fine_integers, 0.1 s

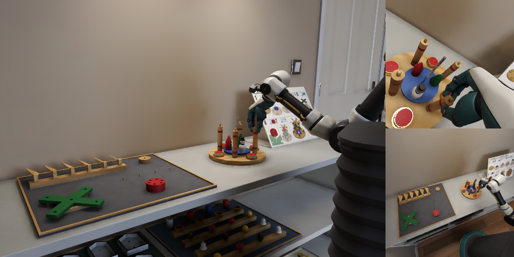R 530 -306 948, -1 4 -100, 86 -51 -3, 13, tips 15 33 124, 24 61 125, 6 61 125, -10 40 60, -21 39 54. Base. Camera 33 871 1205, 56 -81 -20, -82 -57 0
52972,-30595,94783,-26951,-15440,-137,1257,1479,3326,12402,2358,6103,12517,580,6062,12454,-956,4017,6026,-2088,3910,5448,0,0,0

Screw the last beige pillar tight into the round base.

53093,-30529,94809,-30066,-7941,140,0,1669,4072,12189,2245,5616,12357,583,5782,12332,-1042,4027,5859,-2049,3903,5359,9,12,-2
